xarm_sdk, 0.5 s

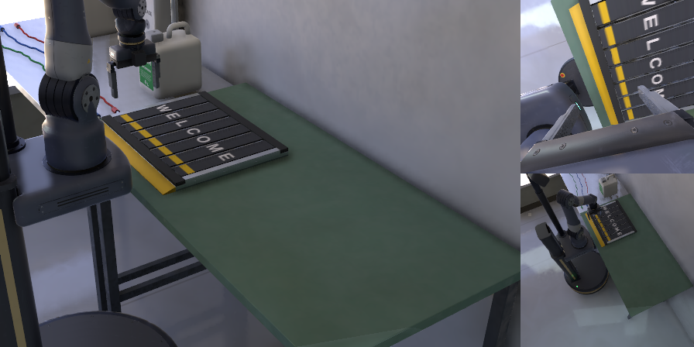R 291 137 200, 0 0 -100, 100 -1 0, 110. Base. Camera -513 -1577 1026, 50 71 -50, 82 -57 2
arm.set_servo_cartesian([291.3, 137.1, 200.3, 179.8, 0.1, 89.3])
arm.set_gripper_position(849)
base.move(0.0, 0.0, 0.0)

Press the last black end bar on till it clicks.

finish()
